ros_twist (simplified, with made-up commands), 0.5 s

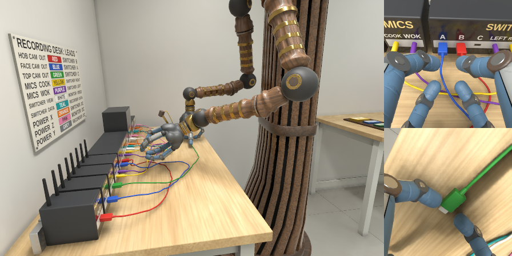R 381 -203 10, 0 0 -100, 100 2 0, 31, tips 0 -25 163, 146 0 157, 0 25 163, -146 0 158. L 563 234 95, 87 12 -48, 44 -62 65, 38, tips 0 29 179, 29 0 179, 0 -28 179, -28 0 179. Base. Camera 334 1179 436, 3 -97 -25, -100 -2 -3

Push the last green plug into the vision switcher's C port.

right_twist: {linear: {x: -0.001, y: -0.001, z: -0.022}, angular: {x: 0.00, y: 0.00, z: 0.00}}
right_gripper: {position: 0.020}
right_thumb: {thumb_x: 0.000, thumb_y: 0.013, thumb_z: 0.000}
right_index: {index_x: 0.000, index_y: 0.000, index_z: 0.000}
right_middle: {middle_x: 0.000, middle_y: -0.011, middle_z: 0.000}
right_ring: {ring_x: 0.000, ring_y: 0.000, ring_z: 0.000}
left_twist: {linear: {x: -0.048, y: -0.119, z: 0.094}, angular: {x: -0.61, y: -0.21, z: -0.06}}
left_gripper: {position: 0.037}
left_thumb: {thumb_x: 0.000, thumb_y: 0.000, thumb_z: 0.000}
left_index: {index_x: 0.000, index_y: 0.000, index_z: 0.000}
left_middle: {middle_x: 0.000, middle_y: 0.000, middle_z: 0.000}
left_ring: {ring_x: 0.000, ring_y: 0.000, ring_z: 0.000}
cmd_vel: {linear: {x: 0.000, y: 0.000}, angular: {z: 0.000}}
